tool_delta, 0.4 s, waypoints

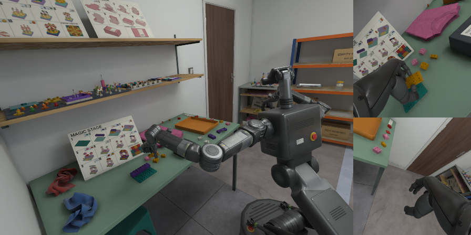R 723 514 1369, 0 100 0, -37 0 93, 44, tips 15 17 125, 24 76 125, 6 76 125, -10 40 66, -21 39 60. L -191 546 874, 1 100 2, 53 1 -85, 16, tips 17 -25 107, 17 -67 108, 6 -45 62, -11 -42 56, -22 -41 51. Base. Camera 648, -3 34 94, 100 9 0

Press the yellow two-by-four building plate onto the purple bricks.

R500500500500500500499t500500500i500500500m500500500r500500500l500500500 L438521556500499474485t500496498i501506498m500501501r500500500l501501501 B500500500
